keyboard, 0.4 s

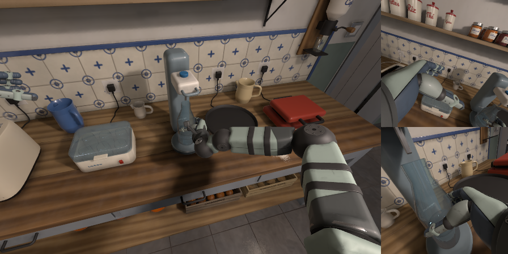R -7 499 537, -66 43 61, 68 0 73, 81, tips 13 -12 103, 17 83 106, 3 79 105, -10 79 102. L -316 165 280, 58 44 69, 76 2 -65, 81, tips 13 10 103, 18 -89 104, 3 -89 105, -11 -90 102. Camera 629, 0 69 72, 100 0 0

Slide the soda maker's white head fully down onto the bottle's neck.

R> d40 r32 s43 i4 q2 l5 thumb 0 -8 -4 index 0 14 -7 middle 0 17 -4 ring 0 16 -3
